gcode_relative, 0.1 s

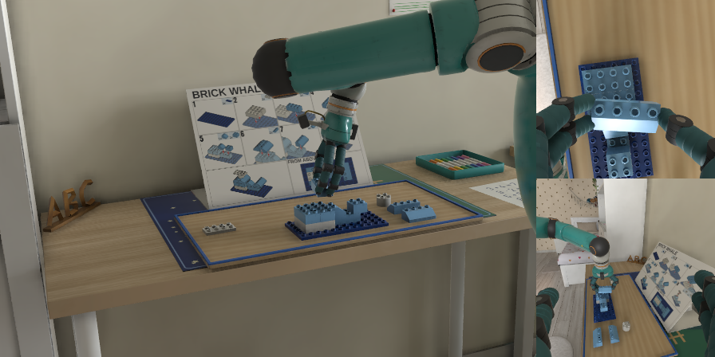R 397 -116 1121, 33 94 -12, 94 -32 6, 126, tips 0 -75 146, 12 74 147, -12 74 147. L 445 320 842, 8 28 -96, 96 -27 0, 57, tips 0 38 145, 12 -37 147, -12 -37 146. Base. Camera -735 942 1228, 89 -38 -27, -41 -91 -5

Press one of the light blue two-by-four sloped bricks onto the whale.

T2 G91 G1 X-3.2 Y2.5 Z-5.3 A0.0 B-0.2 C2.2 S42.5
